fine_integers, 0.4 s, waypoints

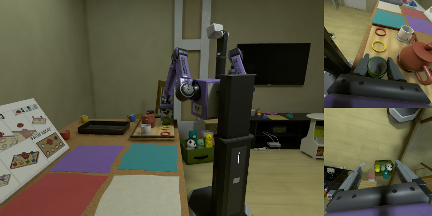R 474 -492 258, 0 0 -100, 0 100 0, 94. L 173 332 62, -78 33 -53, 39 92 0, 50. Base. Camera -950 782 410, 91 -34 -22, -35 -94 -1
47427,-49168,25849,-1,31413,-1,9400,17348,33217,6241,-4244,-20969,-2342,5024,0,0,0

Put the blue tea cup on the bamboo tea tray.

47373,-49204,25785,-2,31408,0,9400,17536,33147,7241,-4242,-20967,-2342,7024,35,0,0
